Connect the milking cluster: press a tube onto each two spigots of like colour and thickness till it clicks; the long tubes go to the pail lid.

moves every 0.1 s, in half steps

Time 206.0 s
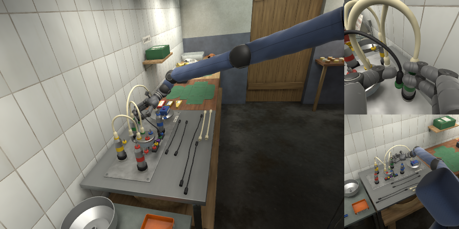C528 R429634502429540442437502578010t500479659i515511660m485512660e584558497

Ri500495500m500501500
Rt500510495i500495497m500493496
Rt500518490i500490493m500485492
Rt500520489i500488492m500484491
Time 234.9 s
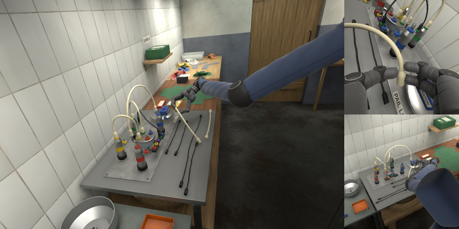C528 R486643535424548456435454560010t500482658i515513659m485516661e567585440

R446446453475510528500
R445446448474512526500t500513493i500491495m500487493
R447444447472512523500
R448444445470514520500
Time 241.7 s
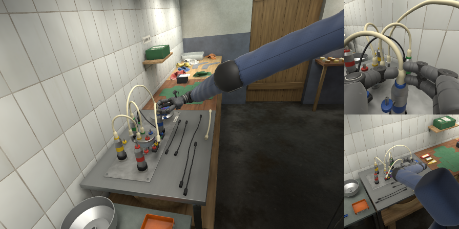C528 R460629511407513465465498593009t500482658i515511659m485516661e549557422

hold
hold
hold
hold
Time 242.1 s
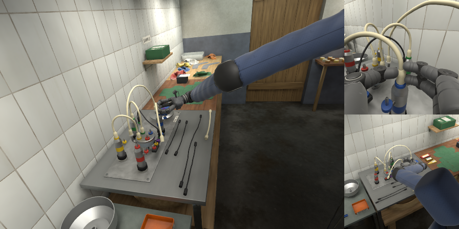C528 R460629511407513465465498593009t500482658i515511659m485516661e549557422

hold
hold
hold
hold
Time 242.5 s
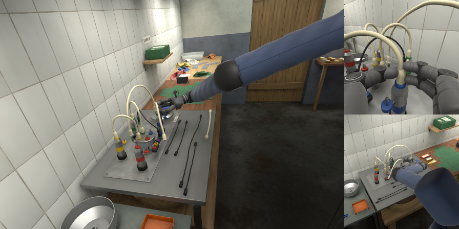C528 R460629511407513465464498593009t500482658i515511659m485516661e549557422

hold
hold
hold
hold
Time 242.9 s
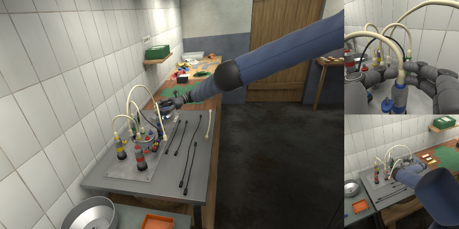C528 R460629511407513465464498593009t500482658i515511659m485516661e549557422

hold
hold
hold
hold
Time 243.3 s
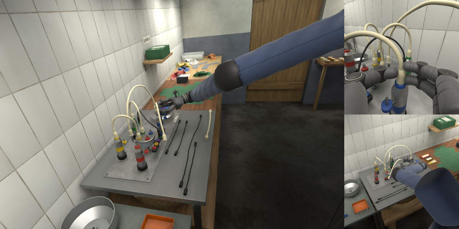C528 R460629511407513465464498593009t500482658i515511659m485516661e549557422

hold
hold
hold
hold
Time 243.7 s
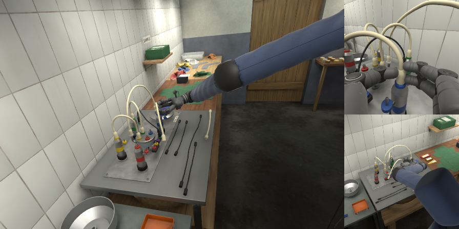C528 R460629511407513465464498593009t500482658i515511659m485516661e549557422

hold
hold
hold
R503494498
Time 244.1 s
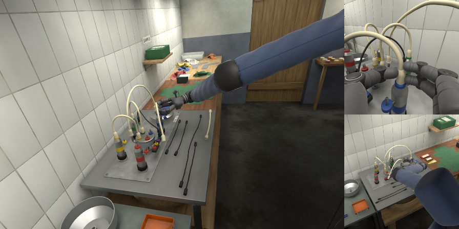C528 R460629511407513465464498593009t500482658i515511659m485516661e549557422

hold
hold
hold
R503496498
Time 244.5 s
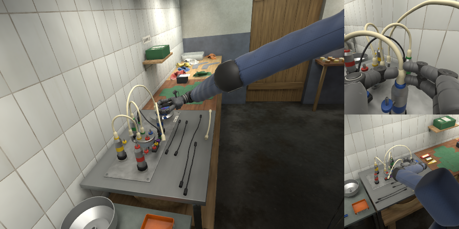C528 R460629511407513465464498593009t500482658i515511659m485516661e549557422

hold
hold
hold
hold
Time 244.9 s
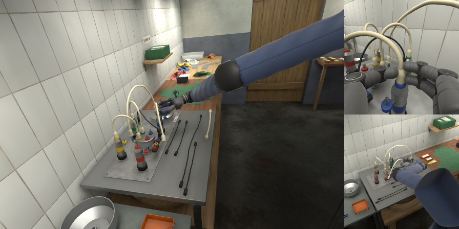C528 R460629511407513465464498593009t500482658i515511659m485516661e549558422

hold
hold
hold
hold
R503494498t500517490i500489493m500483491
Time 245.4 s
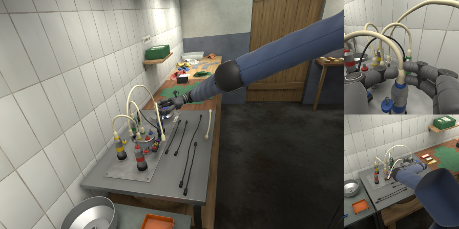C528 R460629511407513465464498593009t500482658i515511659m485516661e549558422

R503490498t500508495i500498497m500493495
Rt500496500i500509500m500504498
R505490497t500491502i500513501m500509499
Rt500490502i500512501m500509499
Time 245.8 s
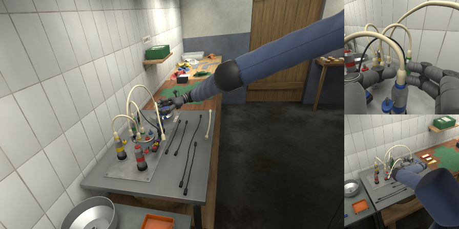C528 R460628511407513465464498593022t500476659i515521660m485522660e549557422

R503494498t500493500i500507501
Rt500498499i500502500m500502500
hold
Rt500501500
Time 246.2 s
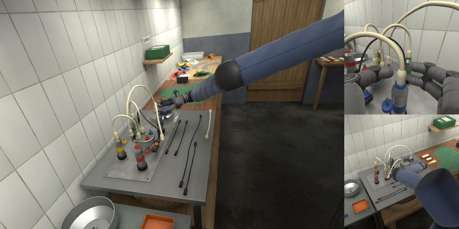C528 R460628511407513465464498593030t500473659i515526660m485525660e549557422

R503494498
R506492499
R509492500
R512490500
